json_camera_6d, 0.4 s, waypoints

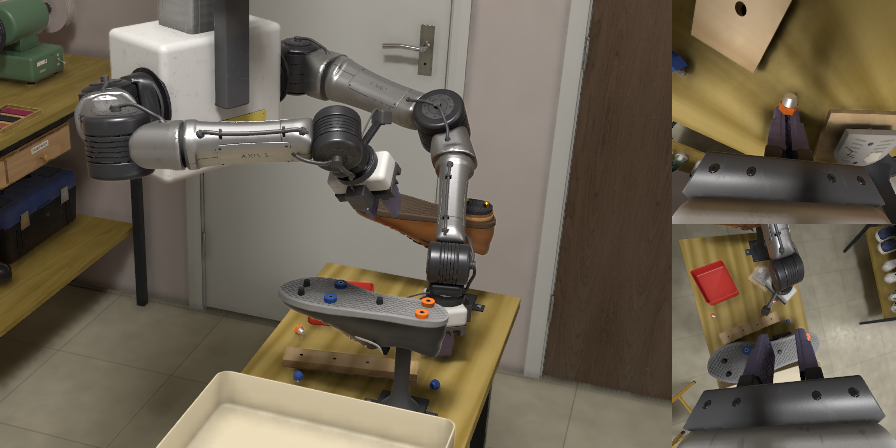R 74 -32 1627, 42 53 74, 89 -6 -46, 28. L 191 226 1895, -4 91 41, -26 -41 88, 3. Base. Camera 1004, 3 -91 -42
{"right": {"position": [0.074, -0.032, 1.627], "rotation": [0.200, -0.846, 0.494, 0.885, -0.061, -0.461], "gripper": 0.028}, "left": {"position": [0.191, 0.226, 1.895], "rotation": [-0.965, 0.071, -0.252, -0.259, -0.409, 0.875], "gripper": 0.003}, "base": [0.000, 0.000, 0.000]}

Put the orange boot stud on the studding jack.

{"right": {"position": [0.085, -0.023, 1.652], "rotation": [-0.100, -0.709, 0.698, 0.885, -0.384, -0.263], "gripper": 0.028}, "left": {"position": [0.173, 0.137, 1.824], "rotation": [-0.848, -0.277, -0.452, -0.344, -0.360, 0.867], "gripper": 0.000}, "base": [0.000, 0.000, 0.000]}
